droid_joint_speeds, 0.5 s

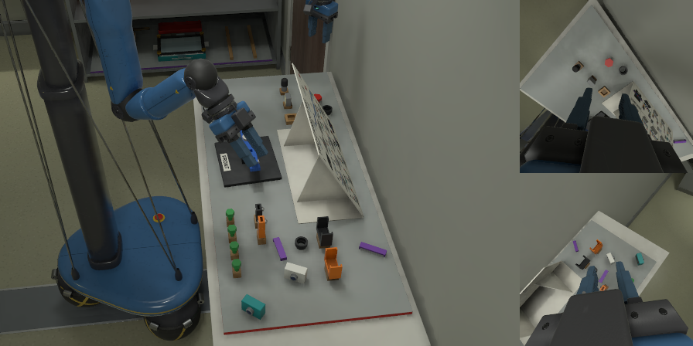R joints 43 -4 138 0 -91 0, 394 -502 380, 50 -47 -73, -68 -73 0, 33. L joints -6 45 56 0 -101 45, 685 149 284, -1 0 -100, 62 -78 0, 47. Torso joints 831. Base. Camera 257 -1551 1348, 10 71 -70, 99 -13 0

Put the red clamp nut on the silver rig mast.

[-0.01, 0.00, -0.01, -0.01, 0.00, 0.00, 0.65, 0.00, 0.08, -0.16, 0.00, 0.08, 0.00, 0.50, 0.000, 0.000, 0.000, 0.000]
